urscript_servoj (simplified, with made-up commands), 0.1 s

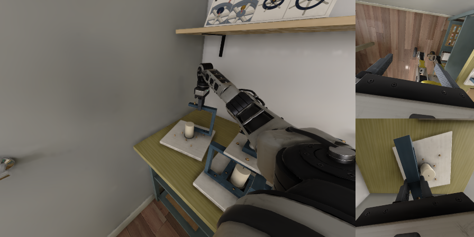R joints 72 52 -37 42 -127 105 -40, 496 -564 1033, 1 0 -100, -34 94 0, 26. L joints -9 127 24 130 -54 76 -134, 305 263 1133, 0 0 -100, 0 -100 0, 110. Torso joints 467. Base. Head -40 33. Camera 108 -57 1360, 64 -54 -55, -65 -76 0
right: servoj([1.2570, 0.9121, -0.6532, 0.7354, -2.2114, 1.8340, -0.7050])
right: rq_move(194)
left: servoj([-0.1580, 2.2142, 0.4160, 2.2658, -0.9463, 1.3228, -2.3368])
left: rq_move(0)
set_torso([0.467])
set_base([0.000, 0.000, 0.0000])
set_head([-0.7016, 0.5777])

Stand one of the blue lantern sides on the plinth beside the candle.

right: servoj([1.2527, 0.9115, -0.6536, 0.7350, -2.2107, 1.8298, -0.7047])
right: rq_move(255)
set_base([0.000, 0.000, 0.0003])
